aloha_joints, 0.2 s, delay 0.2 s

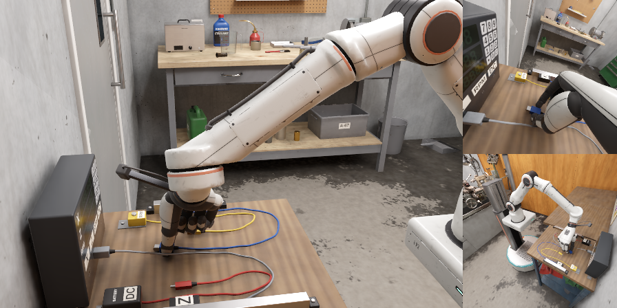R joints -4 38 86 -66 76 117, 720 -106 22, 25 -7 -96, -27 -96 0, 6, tips 21 46 176, 23 84 178, 9 62 106, -14 57 94, -31 55 84. Torso joints 505. Base. Camera 709 646 547, -14 -91 -40, -99 15 0
[-0.074, 0.671, 1.498, -1.154, 1.330, 2.043, 0.04, 0.021, 0.046, 0.176, 0.023, 0.084, 0.178, 0.009, 0.062, 0.106, -0.014, 0.057, 0.094, -0.031, 0.055, 0.084, 0.505, 0.000, 0.000, 0.000]

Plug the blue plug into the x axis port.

[-0.074, 0.671, 1.498, -1.154, 1.330, 2.043, 0.00, 0.024, 0.065, 0.171, 0.026, 0.065, 0.171, 0.009, 0.062, 0.097, -0.014, 0.057, 0.087, -0.029, 0.057, 0.078, 0.505, 0.000, 0.000, 0.000]
